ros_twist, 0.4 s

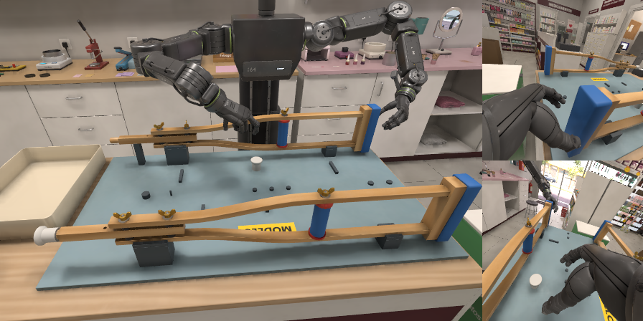R 505 -137 195, -36 10 -93, 26 97 0, 72, tips 13 -4 105, 20 80 107, 5 82 105, -8 33 56, -18 33 50. L 390 364 142, 0 -76 -65, -100 -1 2, 61, tips 13 -2 104, 20 -76 106, 5 -76 105, -9 -34 55, -18 -32 50. Base. Camera 1205 -183 551, -83 6 -55, 8 100 -1

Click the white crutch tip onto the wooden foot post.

right_twist: {linear: {x: -0.063, y: 0.074, z: -0.153}, angular: {x: 0.00, y: 0.00, z: 0.00}}
right_gripper: {position: 0.053}
right_thumb: {thumb_x: 0.000, thumb_y: 0.018, thumb_z: 0.000}
right_index: {index_x: 0.000, index_y: -0.015, index_z: 0.000}
right_middle: {middle_x: 0.000, middle_y: -0.015, middle_z: 0.000}
right_ring: {ring_x: 0.000, ring_y: 0.000, ring_z: 0.000}
right_little: {little_x: 0.000, little_y: 0.000, little_z: 0.000}
left_twist: {linear: {x: 0.000, y: 0.000, z: 0.000}, angular: {x: 0.00, y: 0.00, z: 0.00}}
left_gripper: {position: 0.061}
left_thumb: {thumb_x: 0.000, thumb_y: 0.000, thumb_z: 0.000}
left_index: {index_x: 0.000, index_y: 0.000, index_z: 0.000}
left_middle: {middle_x: 0.000, middle_y: 0.000, middle_z: 0.000}
left_ring: {ring_x: 0.000, ring_y: 0.000, ring_z: 0.000}
left_little: {little_x: 0.000, little_y: 0.000, little_z: 0.000}
cmd_vel: {linear: {x: 0.000, y: 0.000}, angular: {z: 0.000}}
